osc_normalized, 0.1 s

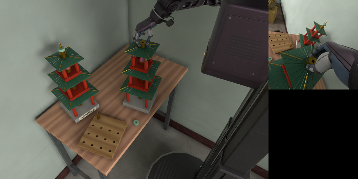R 401 -156 1174, 2 2 -100, 85 52 3, 20, tips 14 23 104, 20 54 105, 5 57 105, -9 36 47, -18 35 43. Base. Camera 96 543 1703, 30 -60 -74, -90 -44 0

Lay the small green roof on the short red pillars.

[0.004, 0.000, -0.008, 0.000, 0.000, 0.000, 0.88, 0.000, 0.000, 0.000, 0.000, 0.000, 0.000, 0.000, 0.000, 0.000, 0.000, 0.000, 0.000, 0.000, 0.000, 0.000, 0.000, 0.000, 0.000]
